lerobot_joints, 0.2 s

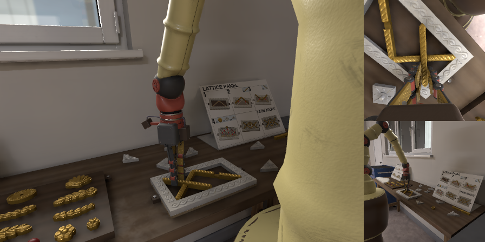R joints -15 4 37 111 -1 28 145, 448 107 839, 0 -1 -100, -77 64 -1, 13. Torso joints 164. Base. Camera -51 256 1160, 91 -32 -27, -35 -94 -5
{"j1.pos": -14.5, "j2.pos": 3.6, "j3.pos": 37.1, "j4.pos": 110.6, "j5.pos": -0.9, "j6.pos": 28.4, "j7.pos": 145.1, "grip.pos": 10, "t1.pos": 163.9, "forward.pos": 0.0, "left.pos": 0.0, "turn_left.pos": 0.0}

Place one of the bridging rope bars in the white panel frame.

{"j1.pos": -14.3, "j2.pos": 3.8, "j3.pos": 37.4, "j4.pos": 110.5, "j5.pos": -0.3, "j6.pos": 27.9, "j7.pos": 144.5, "grip.pos": 0, "t1.pos": 163.8, "forward.pos": 0.0, "left.pos": 0.1, "turn_left.pos": 0.0}
